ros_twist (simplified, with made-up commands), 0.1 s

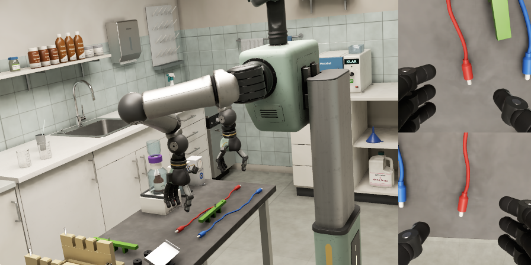R 401 -244 112, 2 -8 -100, 99 16 1, 73, tips 0 -47 144, 23 44 147, 0 44 146, -23 44 146. L 423 162 101, 6 7 -100, -95 32 -3, 61, tips 0 40 145, 23 -38 146, 0 -39 146, -23 -38 147. Base. Camera -561 1554 792, 51 -82 -24, -86 -50 -11

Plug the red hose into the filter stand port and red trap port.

right_twist: {linear: {x: 0.000, y: 0.000, z: 0.000}, angular: {x: 0.00, y: 0.00, z: 0.00}}
right_gripper: {position: 0.073}
right_thumb: {thumb_x: 0.000, thumb_y: 0.000, thumb_z: 0.000}
right_index: {index_x: 0.000, index_y: 0.000, index_z: 0.000}
right_middle: {middle_x: 0.000, middle_y: 0.000, middle_z: 0.000}
right_ring: {ring_x: 0.000, ring_y: 0.000, ring_z: 0.000}
left_twist: {linear: {x: 0.000, y: 0.000, z: 0.000}, angular: {x: 0.00, y: 0.00, z: 0.00}}
left_gripper: {position: 0.062}
left_thumb: {thumb_x: 0.000, thumb_y: 0.024, thumb_z: 0.010}
left_index: {index_x: 0.000, index_y: -0.026, index_z: 0.008}
left_middle: {middle_x: 0.000, middle_y: -0.014, middle_z: 0.010}
left_ring: {ring_x: 0.000, ring_y: -0.029, ring_z: 0.007}
cmd_vel: {linear: {x: 0.000, y: 0.000}, angular: {z: 0.00}}
